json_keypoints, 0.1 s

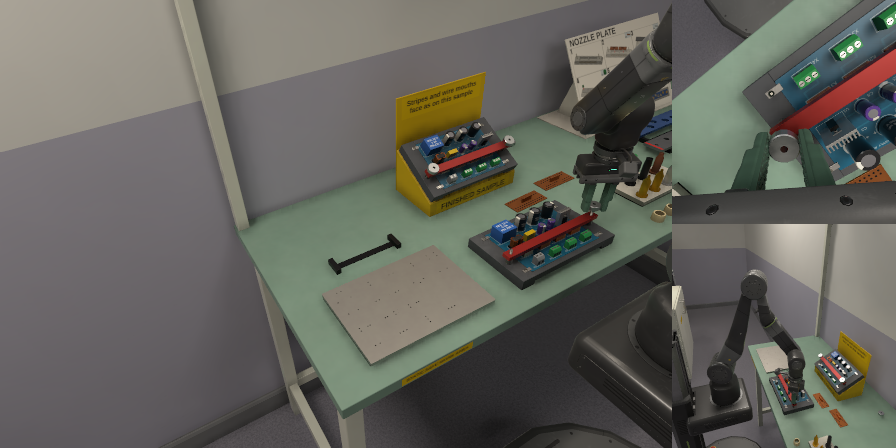R 369 -167 67, 0 0 -100, 52 85 -1, 26. Base. Camera -99 684 693, 72 -33 -61, -48 -88 -8
{"arm": {"points": [369.1, -166.7, 187.4, 356.5, -187.0, 67.5, 380.8, -147.3, 67.3]}, "base": [0.0, 0.0, 0.000]}

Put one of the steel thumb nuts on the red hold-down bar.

{"arm": {"points": [367.9, -166.8, 179.2, 363.2, -175.8, 59.2, 373.3, -158.5, 59.2]}, "base": [0.0, 0.1, 0.000]}
